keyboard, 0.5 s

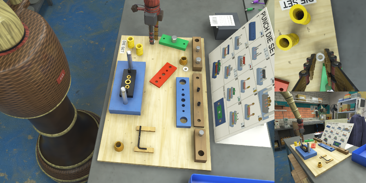R 29 862 866, 1 100 0, 27 0 96, 22. Base. Camera 1774, -5 84 54, 100 5 0

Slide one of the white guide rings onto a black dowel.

> a35 r86 s69 q28 x10
